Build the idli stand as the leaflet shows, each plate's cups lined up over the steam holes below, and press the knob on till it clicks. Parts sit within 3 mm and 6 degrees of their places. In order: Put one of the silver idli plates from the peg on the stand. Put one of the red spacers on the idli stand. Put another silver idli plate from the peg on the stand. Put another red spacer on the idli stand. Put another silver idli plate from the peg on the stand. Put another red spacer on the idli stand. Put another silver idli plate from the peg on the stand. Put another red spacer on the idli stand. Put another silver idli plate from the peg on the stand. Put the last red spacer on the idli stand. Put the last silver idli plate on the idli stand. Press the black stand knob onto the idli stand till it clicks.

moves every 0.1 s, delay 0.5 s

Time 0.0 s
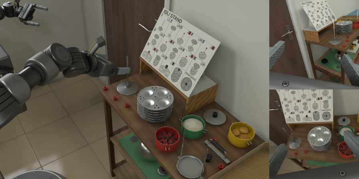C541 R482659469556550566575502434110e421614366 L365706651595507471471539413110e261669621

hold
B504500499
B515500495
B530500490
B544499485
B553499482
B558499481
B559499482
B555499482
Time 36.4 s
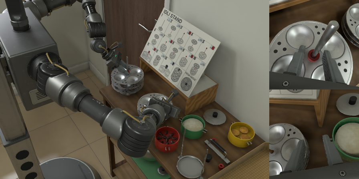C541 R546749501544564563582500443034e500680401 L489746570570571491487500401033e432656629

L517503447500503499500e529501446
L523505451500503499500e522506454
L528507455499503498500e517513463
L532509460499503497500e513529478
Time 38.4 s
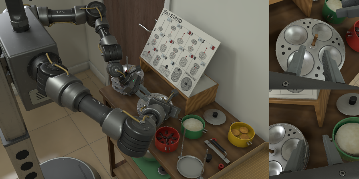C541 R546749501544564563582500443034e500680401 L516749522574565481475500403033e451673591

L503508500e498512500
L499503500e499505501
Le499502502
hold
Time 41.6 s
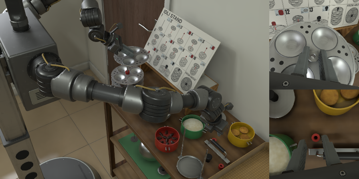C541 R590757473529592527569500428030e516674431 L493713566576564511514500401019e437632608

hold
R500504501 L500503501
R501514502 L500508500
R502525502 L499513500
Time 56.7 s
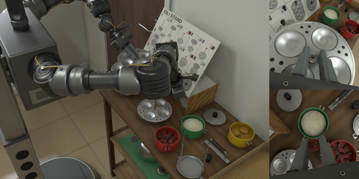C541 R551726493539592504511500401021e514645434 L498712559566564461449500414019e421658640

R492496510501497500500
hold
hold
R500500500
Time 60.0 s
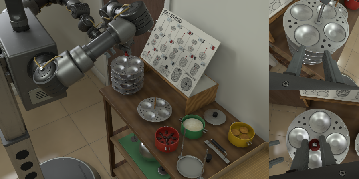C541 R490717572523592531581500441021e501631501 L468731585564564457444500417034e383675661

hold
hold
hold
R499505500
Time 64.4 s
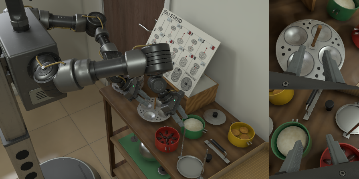C541 R557749474557575466455494411046e518650459 L516757522575564485481500402034e449687591

R512510487500507498500e500520494
R505504494
hold
hold
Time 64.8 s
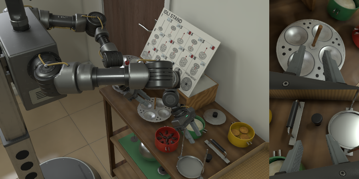C541 R569760459551572452433498426046e520665455 L516757522575565485481500402034e449687592

L500500500
R501500500 L501501500
R505504495 L508505499
R509510490e499511493 L515511497
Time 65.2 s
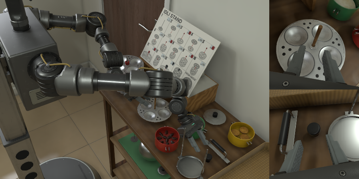C541 R572763455549571449428500430046e520670453 L516757522575564485481500402034e449687592

R513515485e498519486 L522515495
R516516482e497521484 L524517495
R513513485e497516488 L516514497e498516490
R508507492e498510493 L505510499e497516496
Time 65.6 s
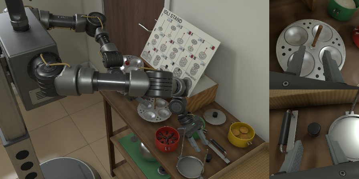C541 R573764454549571449429500430046e520671452 L517758522575565485481500402034e449687591

R502502498 L500505502
hold
L499500500
R500500499500500500460 L499500499500500500466
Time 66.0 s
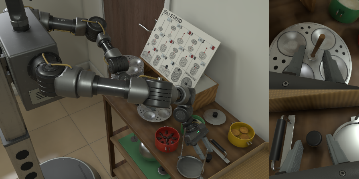C541 R579770447549571449428499430046e519679447 L526764520575565486481500402034e449692584

R501500500500500500460
R500500500500500500460
L500500501
R499499501500500500469
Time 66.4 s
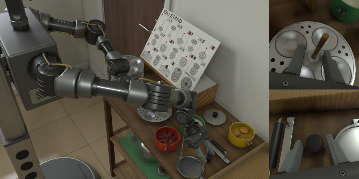C541 R580771447549571449429500430046e518680446 L526766520575564485481500402034e449694585

hold
R500498500 L500498500
R499488502 L500490500
R497475506500498500500 L500478500
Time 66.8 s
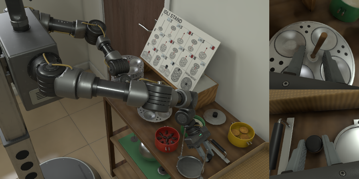C541 R580771447549571449429500430031e518680446 L526766520575564485481500402030e449694585

R490467519500492500500 L499464500
R482465533500487500500 L499452500
R478467541500485500500 L499447500
R477469544500484500500e501472509 L499447502500499500500
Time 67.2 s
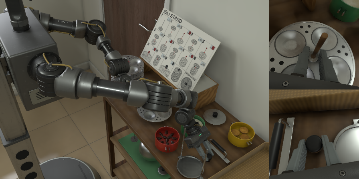C541 R580770447549571449429499430030e518680446 L526765520575565486481500402019e449694585

R478470545500483500500e501468515 L496449507500498500500
R477470545500483500500e500465521 L491452514500497500500
R476470544500483500500e498466521 L483461524500494500500
R476469546500483500500e496464523 L476467534500492500500
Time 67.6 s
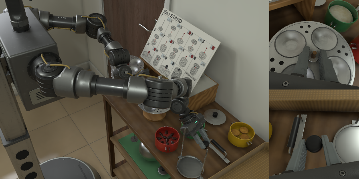C541 R573755459557571458441500419030e519669443 L526746520575564485481500402019e450683588

R476469546500483500500e495468521 L473472539500491500500
R476469546500483500500e494470520 L472475541500491500500e492463520
R476470545500483501500e491466522 L471479542501491500500e489446516
R476470545500482501500e489466521 L470483543501490501500e486440514
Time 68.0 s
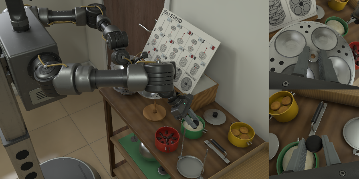C541 R564742478566571474463500407030e519654450 L522726526576564489486500401019e450672593

R475470545500482500500 L468490545500490501500e483443511
R474471545500483500500 L468496545500490501500e482448507
R472476545500483500500 L469502544500491501500e482453504
R470480545500482500500 L472505542500492501500e483459500
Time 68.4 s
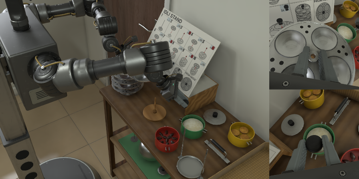C541 R554729498570571492488500401030e516640460 L510715543577564498498500400019e447657603

R470488539500484500500 L479506531500494501500e488475500
R472493532500486500500 L486504519500496501500
R479496523500490500500 L494502509
R486498515501494501500
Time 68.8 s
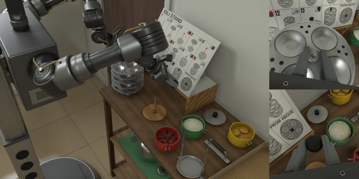C541 R543717518570571510514500401030e511629467 L497712561577564509512500401019e439635607

R493499508501497501500
hold
L499500499
hold
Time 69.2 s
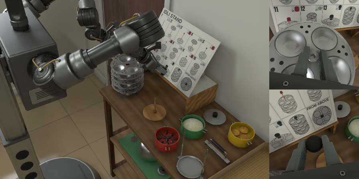C541 R531713532567571524534499406030e509626474 L491714571575564513518500402019e436628608

L499501500
L499505500
L499511500
L499518500
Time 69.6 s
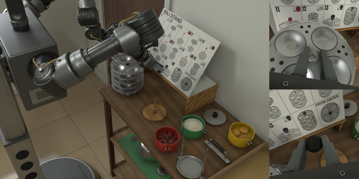C541 R530712534566571526537500407030e508626475 L491714571575565513518500402019e436628608

L499522500
L500518500
L500512500500499500515
L499506500
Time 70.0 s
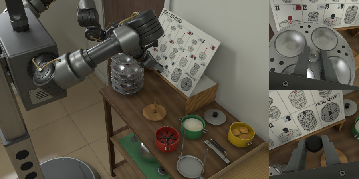C541 R530713534566571526536500407030e508626475 L490716571575564513518500402019e437630608

hold
hold
R499500501500499500500 L498499500
R493500506500497500500 L491494499
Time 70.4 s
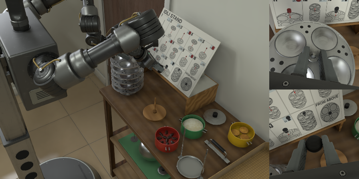C541 R530713534566571526536500407030e508626475 L491724571575564514518500402019e440637607

R485500513500494500500 L482488498e497474482
R475500522500491499500 L474483505e491464482
R468500529500488499500 L469481516e485468498
R463500534500486500500 L476488534e477488535
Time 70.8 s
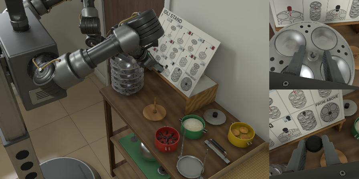C541 R530712534566571526537500407030e508626475 L490724571575564514519500402034e441637606

R462501537500485501500 L486497550e466510571
R463502538500485500500 L492503557e454529590
R463502537500485500500 L493506556
R462501535500485500500 L493513551
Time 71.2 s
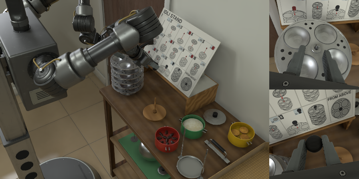C541 R520713542562570534548500412030e506625482 L480718573575564514518500402034e437625602

R462500532500485500500e492503520 L492522545
R468500527500487500500e493503517 L494535534
R475501522500490500500e495504513 L496545524
R487501513501494501500e497504507 L499551514
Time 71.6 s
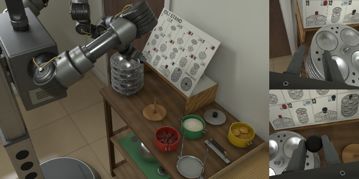C541 R507713556555571545564500423030e504626490 L476718592575565514519500402034e425630626

R496501504 L500549505
L500535499
L500522497
L500510497
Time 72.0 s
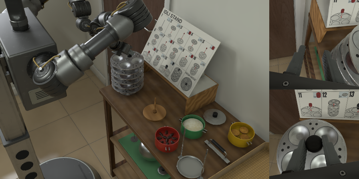C541 R491714570544571555579499439030e499628501 L473732611575565514519500402034e398660656

hold
hold
hold
hold
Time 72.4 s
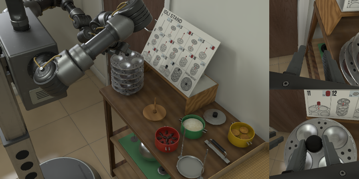C541 R490714572542571557580501440030e499628501 L473747613575565515519500402034e391677659

hold
hold
L501499499
hold
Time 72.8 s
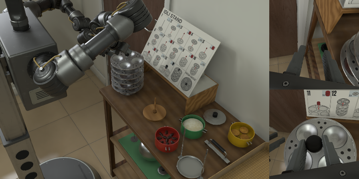C541 R490714572542571557580500440030e499628501 L473749613575564514519500402034e390680659

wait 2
R500505500
R500510501
R500513501
R500512500
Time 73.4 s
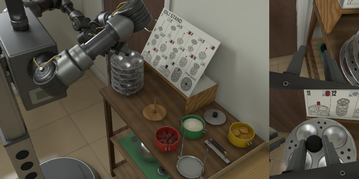C541 R490714571542571557580500440030e499628501 L474749612575564514519500402034e390680659

R500511500
R501509501
R501511501
R502514502
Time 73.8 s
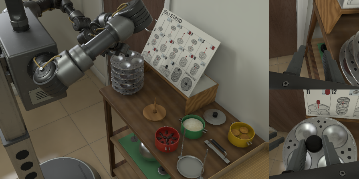C541 R490717572542571557580500440030e500631503 L473749612575564514519500402034e390680659

R503518503498500501500
R503521503
hold
R503519503
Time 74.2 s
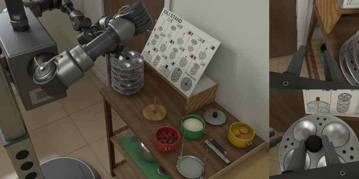C541 R490719572543570558580500440030e501634504 L473748612575564514519500402034e390680659

R502514502
R502508501
R501502500
R500498500
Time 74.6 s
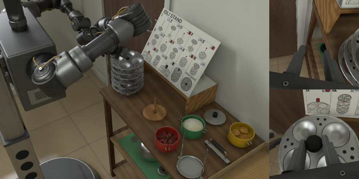C541 R490720572544568559580500440030e501635505 L473748611575564514519500402034e390680659

R500497500
hold
hold
hold
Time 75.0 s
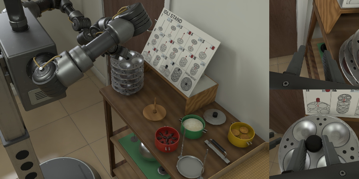C541 R490720572544569558580500440030e500634505 L473749612575564514519500402034e390680659

R499498499
R499500499500500500520
hold
hold
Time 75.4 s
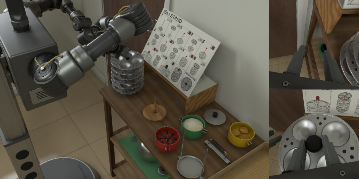C541 R490720572542571556580500440030e500633504 L474749612575564514519500402034e390680659

hold
R500500499
R495495493
R489488485
R481481474e483470501
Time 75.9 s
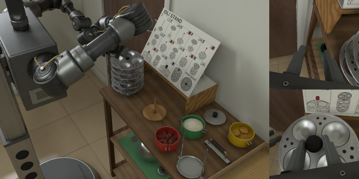C541 R490720572542571557580500440047e500633504 L473748612575564514519500402034e390680659

R476478468e475462502
R481484475e476468503
R490492486e483479502
R495496491500500500500e486484503
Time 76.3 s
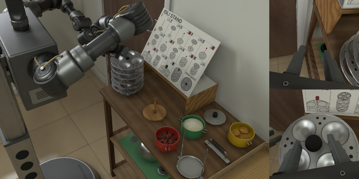C541 R489719571542571556580500440050e500632504 L474749612575564514519500402034e390680659

R495497492e485485503
R489500492499498500500e464469507
R488500492e428447512
R495494493500501500500e416447510
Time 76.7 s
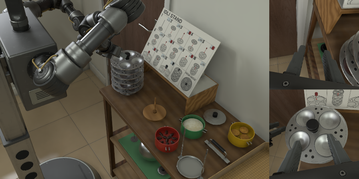C541 R481711560542571557580500440050e492619504 L473749612575564514519500402034e390680659

R499492496e439469505
R500497498e467487502
hold
hold
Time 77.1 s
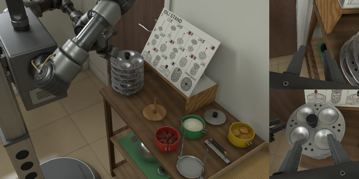C541 R477711556541571557581500442050e472603508 L474749612575565514519500402034e390680659

R500500500500500500500
hold
hold
hold
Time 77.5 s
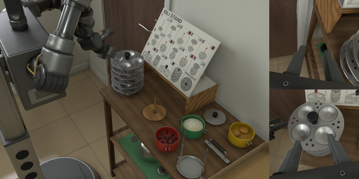C541 R476708554543570557580500440050e455595510 L473748612575564514519500402034e390680659

hold
R502501499
hold
hold
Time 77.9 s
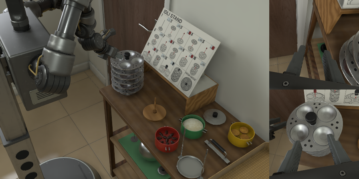C541 R476708554542571557580500440050e454595511 L473749612575564514519500402034e390680659

hold
hold
hold
hold
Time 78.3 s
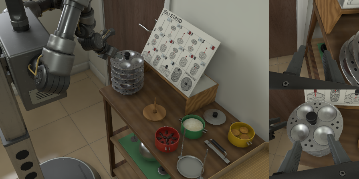C541 R477709554542571557580500440050e454595511 L474749612575564514519500402034e390680659

hold
hold
hold
hold
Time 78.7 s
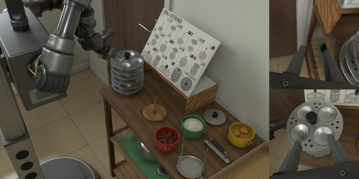C541 R477709554542571557580500440050e455595511 L473749612575564514519500402034e390680659

hold
hold
hold
hold
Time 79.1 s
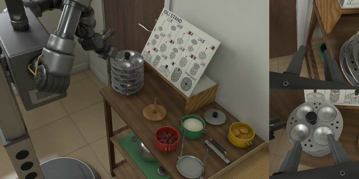C541 R477709554542571557580500440050e455595511 L473749612575564514519500402034e390680659

hold
hold
hold
hold
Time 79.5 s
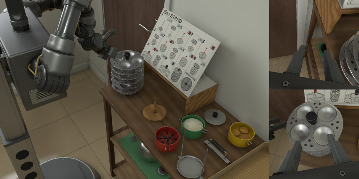C541 R477709554542571557580500440050e455595511 L473749612575564514519500402034e390680659

done
